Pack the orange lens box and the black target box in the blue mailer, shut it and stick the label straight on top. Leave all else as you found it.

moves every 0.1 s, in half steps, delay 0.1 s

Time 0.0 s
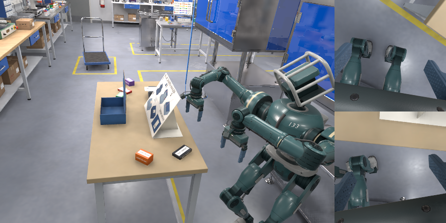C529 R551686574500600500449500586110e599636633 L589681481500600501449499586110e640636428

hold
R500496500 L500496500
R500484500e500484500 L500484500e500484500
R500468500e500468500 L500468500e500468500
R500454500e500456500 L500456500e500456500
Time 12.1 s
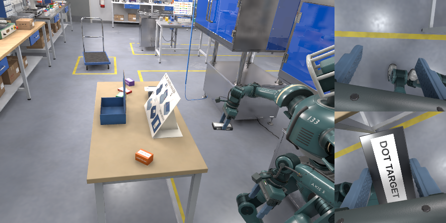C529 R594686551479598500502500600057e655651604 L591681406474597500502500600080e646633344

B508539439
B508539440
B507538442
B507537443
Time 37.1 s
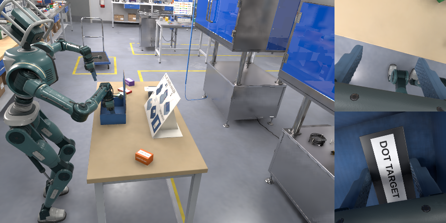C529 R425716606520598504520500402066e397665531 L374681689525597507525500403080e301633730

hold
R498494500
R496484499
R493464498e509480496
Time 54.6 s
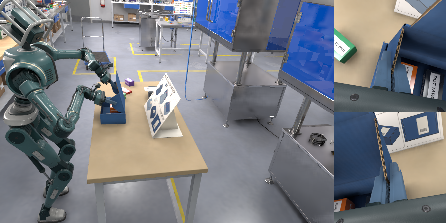C529 R432682591595529511511502401002e380680512 L422680646570570518529496404002e355643705

R476530495509496459500e463520474 L471530491515506459500
R478528495504486464500e468506462 L474528494519514467500
R485524496500484473500e480496468 L483522496517514477500
R489516498500488484500 L489516498513510487500
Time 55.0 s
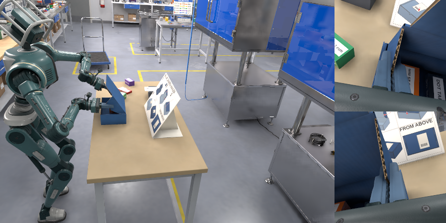C529 R428687590599503516516501401002e374683507 L416684645586548519523497403002e352648706

R494510501 L497510497507506496500
R495506503500496500500 L500506498
L501504498
hold
L501504498503502503518
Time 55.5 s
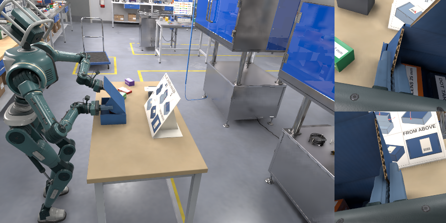C529 R427688589598497519519499402002e373682505 L415685645589543518520499402002e351650707

hold
hold
hold
L498498500500500500540
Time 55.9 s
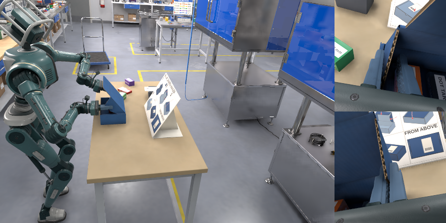C529 R427688590598497520520500402002e373682504 L415686645588544517519500402020e351650707

L489494498500500500540
L477488497500498502540e502492501
L462480497501500504538e501484504
L453470503500502510500
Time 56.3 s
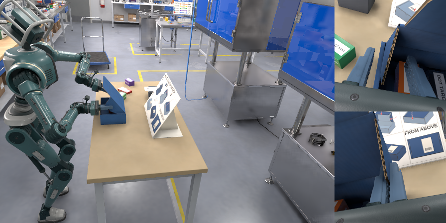C529 R427688590598497520520500402002e373682504 L411683644588545517519500402056e351648708

L461462526502504526500
L474458547504510542500
L492454562507516554500e445428553
L505452565508522560500e450432541
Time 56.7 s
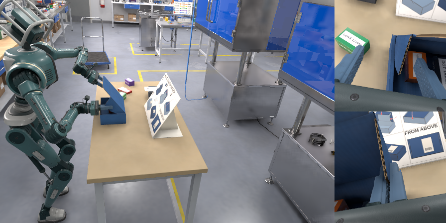C529 R427688590598497520520500402002e373682504 L405675653573566514511509401076e343637716

L520448549511532561500
L531446527514544558500
L541444509515552554500
L545448497516556550500
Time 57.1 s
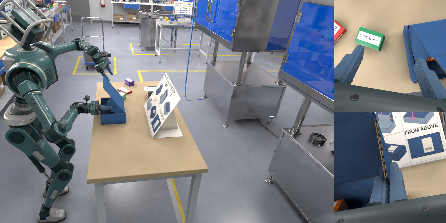C529 R427688590598497520520500402002e373682504 L411663660543590505476517404076e344625716

L546454477515562546500
L542464453514566540500
L537478425511568530500
L536488403508570523500
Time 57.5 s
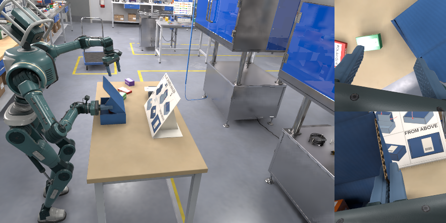C529 R427688590598497520520500402002e373682504 L419655653518598502436513424076e355619705

L535496389505572519500
L530500386504570517500
L522504396503556514500e542490395
L513508408502540510500
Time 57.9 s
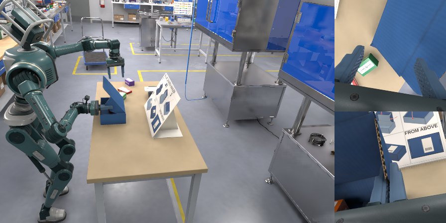C529 R427688590598497520520499402002e373682505 L426655627502600500405502470076e371616677

L501514428501522504500
L490520441500510500500
L480528460
L473536472
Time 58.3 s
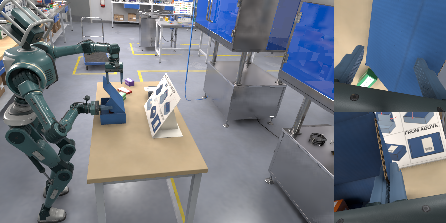C529 R427688590598497520520500402002e373682504 L424659614500600500402500481076e374618667

L470546485
L473554490
L485566496501500496500
R504502501 L500568498502500491490e499528515
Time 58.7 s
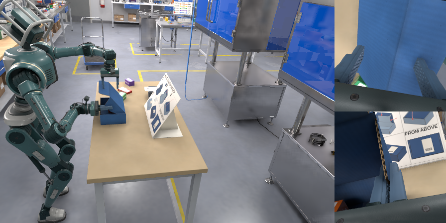C529 R427688590598496520520500402002e372682504 L418668612501600500402501481076e374623671

L513562501502498489500e500520508
L519554504502498489481
L515538504502500491500
L512522505502500491500
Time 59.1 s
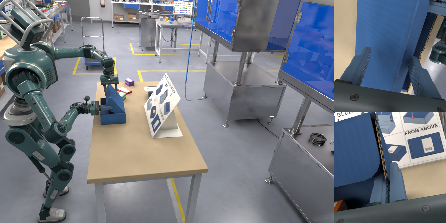C529 R427688590598497520520500402002e373682505 L420678612507600502402507481052e374627672

L505510503
hold
L502504501
hold
hold
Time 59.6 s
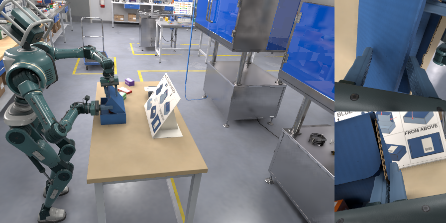C529 R427688590598497520520500402002e373682505 L421679612509600502402509481052e374627672

L503502503
R500504500500500502526
hold
hold
hold
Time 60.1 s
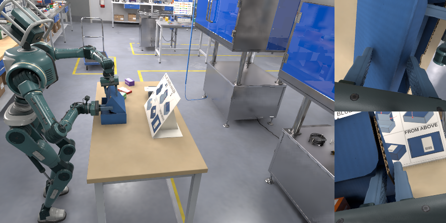C529 R427689590598498520520500402022e373682505 L421679612509600502402509480052e374627673

R502500500
hold
R500500498
R489502497499500504500
R474506494498500509500
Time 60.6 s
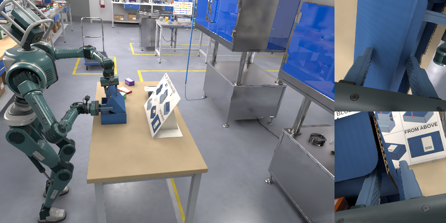C529 R427688590598498520520500402028e373682504 L421679612509600502402509480052e374627673

R456510490497500511500
R447512486497500513500
R451512477497502515500
R465510465496506517500e488494478
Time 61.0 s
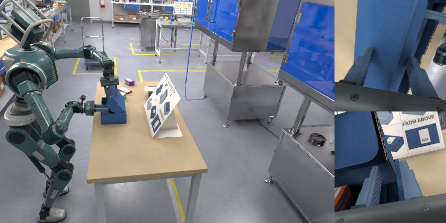C529 R419690588598506520520500402028e369683502 L421679612509600502402509480052e374627673

R486508444495510524500e493476465
R511506425494514528472e496458450
R537506425495512538500e506440447
R557504439495506547500
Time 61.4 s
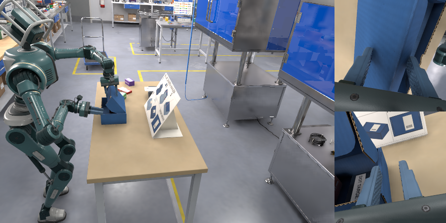C529 R416692574596526512512500401018e368675492 L421679612509600502402509480052e374627673

R570504466494498551500e520444471
R576504490495492555500e525462494 L500502500500500500507
R580504507498486558500e533482517
R582502515501482562500e543490533 L500504500
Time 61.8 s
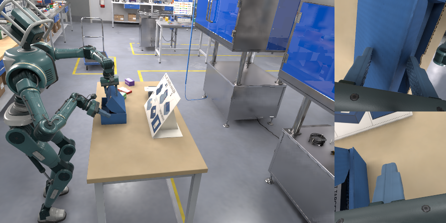C529 R431692568579560512513502401000e373666489 L421679612509600502402509480059e374627673

R575504531507476562500 L500506500
R562504553516468556500 L498508500
R549506576526460547500 L498510499
R535506592534456539500 L496512499
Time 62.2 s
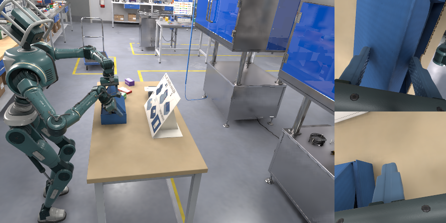C529 R447693576544585530528519406000e384665500 L420679612509600502402509480059e374628673

R527508601540456536500 L496514499500500500497
R522512598541458531500 L496516499500500502509
R513522585533464525500 L496516499
R502534565522476515500 L496516499
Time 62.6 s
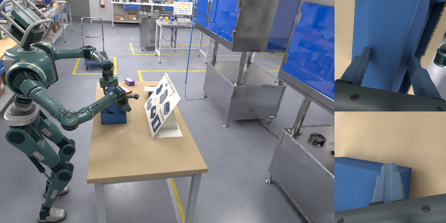C529 R453695596509578562545552428000e392668518 L419681612510600502403510480059e374628673

R489540546513488509500 L494516499
R481536525 L493520498500500500500
R480526511 L493528498500500498505
R482514502 L491534498501502496500
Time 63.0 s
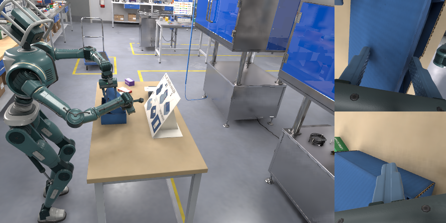C529 R451701604499573569548561436000e392671523 L419683612511599502403511480059e374629674

R489506498 L491536498502502493500
L489540498502500493500
L487540499502500493500
L489538498502500493500
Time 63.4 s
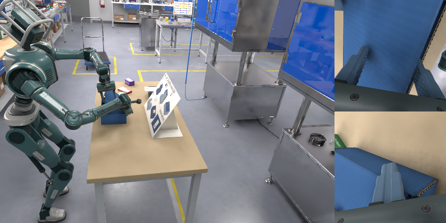C529 R449703605500573569548560436000e390672521 L416690611518598503404518480065e373633676

L492532500503500495500
L494526499501500498500
L496518501
hold
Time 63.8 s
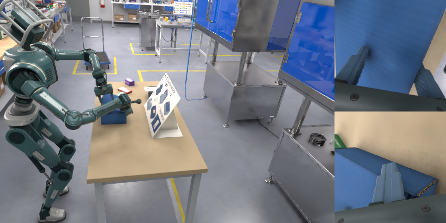C529 R449703605500573569548560436000e391672521 L414694611523597505405524481065e373634676

hold
L496510501498500509521
L489512498497500513528
L485514497496500519500
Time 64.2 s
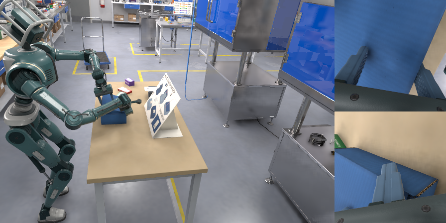C529 R449703604500573569548560436000e391672521 L414695611522597504404522481069e373635676

L485516497496500526500e503508489
L485520497494500526500
L489524498495500522500
L492524500497500515500
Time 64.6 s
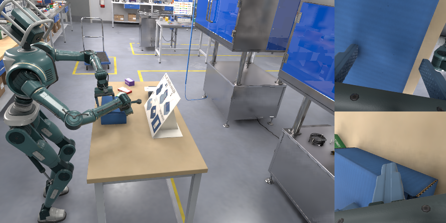C529 R449703604500573568547560436000e391672521 L411698610506600501402506480093e373637675

L494522499498500509500
L496518499
L496520499
L496520499499500506500
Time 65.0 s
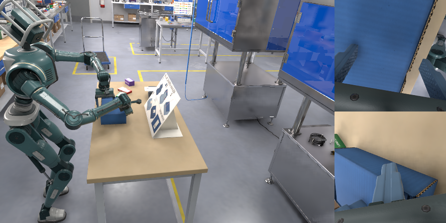C529 R448703604500573568548560436000e390672521 L410699610503600500402503480093e373638675

hold
hold
R507492496 L496506499
R512482491 L496490501
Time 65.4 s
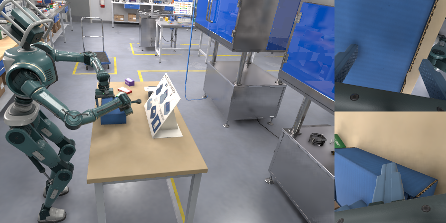C529 R449703604500573568548560436000e391672521 L410699610503600501402503480093e373638675

R518462479 L502464510499500504500
R513444468498498499500 L512440524501500496460
R505440462489492497500 L529440553502502483460
R493450463476486494500 L545452582506502472460e478464563
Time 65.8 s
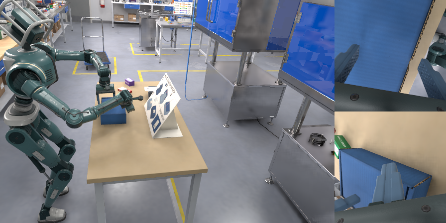C529 R451692598499575566550558435000e393667519 L413690615507600501402507481081e372633679

R481468472463478491500 L559462605506502466462e467468574
R472484476454470487500 L565468614507502461500e459478578
R471494480447466486500 L568470619509502459500e454486575
R471494480445468485500 L566472620508504457500e448494574
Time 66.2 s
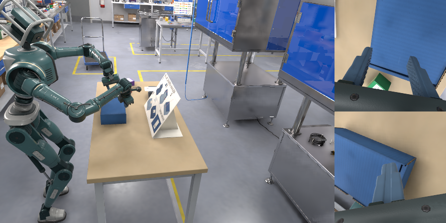C529 R446687593495592539567532433000e398657521 L427683639534594505408535483045e364628695

R471494482447470486500 L566478620508504457500e448502566
R475492483454472487500 L564488618509502459500
R480494486463476491500e513468519 L564500620509502459500
R487494491476484495500e510462508 L564510618509502459500
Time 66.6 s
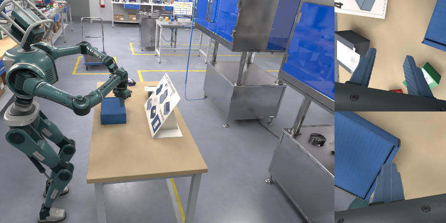C529 R441686590499600505582504442000e402650526 L441680663561579509422562487043e353630709

R495498495489492498500e507474502 L564516618508502457500
R500502498496498499500 L561520615509502459500
R500502500 L558520613507504459500
L554516604505504462500
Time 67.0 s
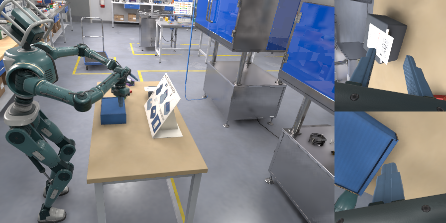C529 R440686589500600499584499445000e403647527 L455683688582556511444583492043e344638715

L540514579506502472500
L526510549504500481500
L513504521
L504502507
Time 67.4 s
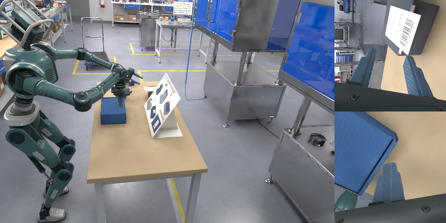C529 R440686589500600499583500445000e403647527 L461685700590543511457590495043e343644716

hold
hold
L504512493
L509526486
L515544478
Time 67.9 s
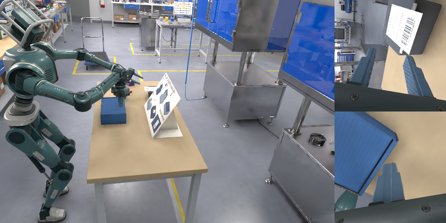C529 R440686589500600500583500445000e403647527 L462687699590543511458590495043e344646714

L521552476
L528544479
L532530486
L534516496
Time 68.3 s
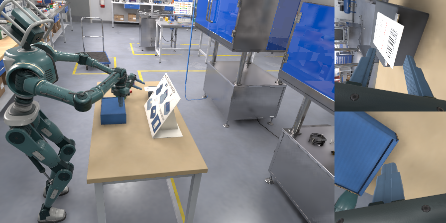C529 R440686589500600499583500445000e403647527 L466695695590543511458590495043e348652709

L533506502
L526500504
L517500502
hold
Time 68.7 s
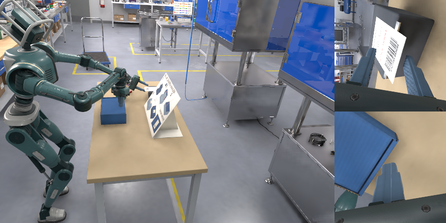C529 R440686589500600500583500445000e403647527 L473697695590543511458590494043e354652703

hold
hold
L500500502500500500460
L500500502500500500460
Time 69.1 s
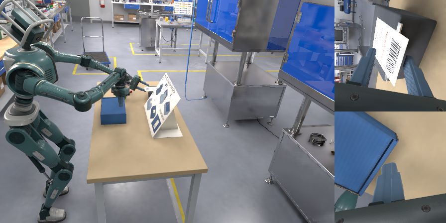C529 R440686589500600500583500445000e403647527 L474697695590543511458590495039e354652703

L500500500500500500461
hold
hold
hold
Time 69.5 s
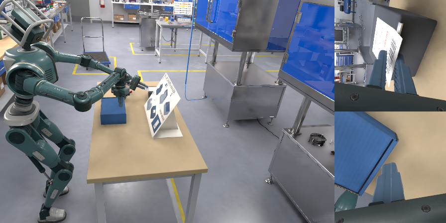C529 R440686589500600500583500445000e403647527 L474697695590543511458591495008e354652703

hold
hold
L498500500
L496494499
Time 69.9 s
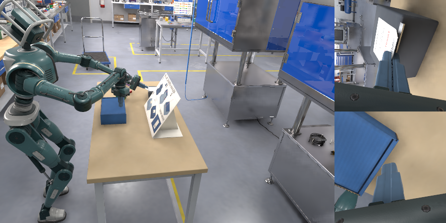C529 R440686589500600500583500445000e403647527 L474697695590542511458591494000e354652703

L494480499
L487462499
L485442496502500500500e488460526
L479434491
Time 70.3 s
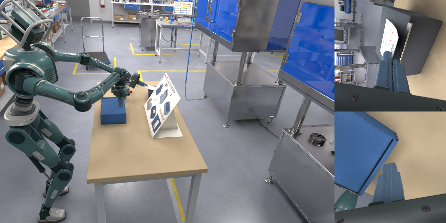C529 R440686589500600500583500445000e403647527 L472691695590542511458591495000e353650705

L471436474
L458452455500498500500
L448470430500498498500
L439486408500498498500
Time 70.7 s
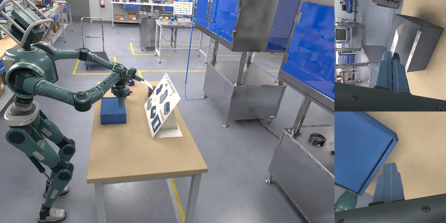C529 R440686589500600500583500445000e403647527 L463679686590542513459591495000e348643712

L436498396500498498500
L432500391500498498500e508516490
L432502391500498498500e515516484
L433502393500496498500e523518476
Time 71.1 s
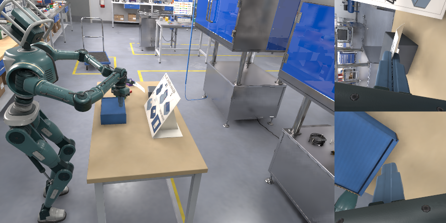C529 R440686589500600500583500445000e403647527 L449678666590541514460591494000e347646712

L433502393500496498500e531522466
L430500391501498498500e537524456
L430500391501498498500e542528444
L432502389500498498500e546532433
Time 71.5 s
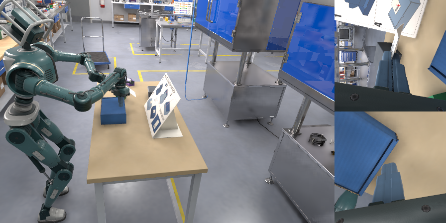C529 R440686589500600499583500445000e403647527 L432678642591539516461592494000e355651702

L433500393500496498500e548530425
L437500400500496498500e544526419
L447498416
L461500440
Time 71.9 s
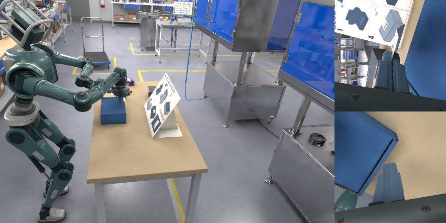C529 R440686589500600500583500445000e403647527 L419678621591538518463592493000e364657686

L477502464
hold
L500500498
L500500500500500498500
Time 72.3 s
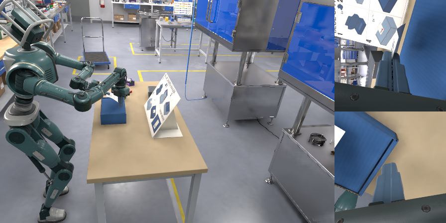C529 R440686589500600500583500445000e403647527 L416678617591538518463592493000e365658681

L500500500
hold
R498500509 L500504502
R494504524 L500514502
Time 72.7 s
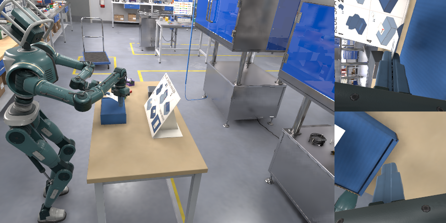C529 R440686590500600500583500445000e403647527 L416678617591537518463593493000e365659682

R485508549 L499528502
R477512574 L497542503
R472516589 L495546503
R473520591 L492546502
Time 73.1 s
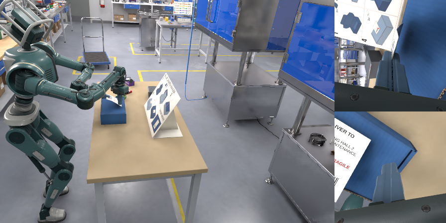C529 R436688604500600499583500445000e404648538 L415686617591537518463593492000e363662682

R476524578 L492542500
R480528561 L491540498e497512495
R484530543502500500500 L491530498
R490532527 L493520498
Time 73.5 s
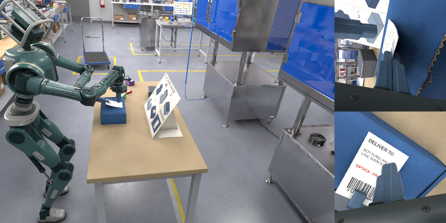C529 R432694617500600499583500445000e403651550 L413694617591537518463593492000e362666681

R496532515 L496512499
R498532507
R499526502
R500518500 L500500500
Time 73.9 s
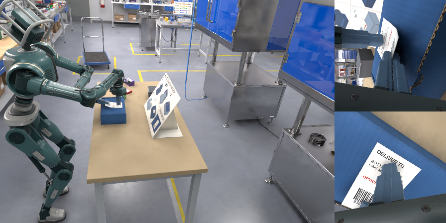C529 R431700619500600500583500445000e402653551 L413695617591537518464593492000e362666681

R500516500
L500502500502500501500
hold
L500500500
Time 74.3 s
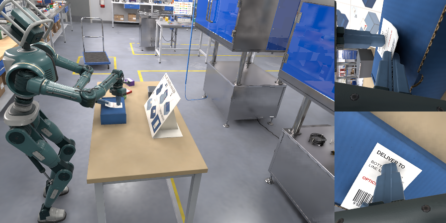C529 R431700619501600500583500445000e402654551 L413696617591537518463593493000e362666681

hold
L500500500500500500510
L500500500500500500509
hold
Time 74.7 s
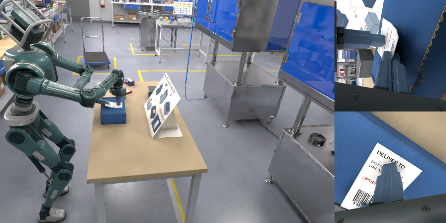C529 R431700619501600500583500445000e402654551 L413696617591537518464593492008e362666681

hold
L496498501
L487494499
R500510500 L475488500
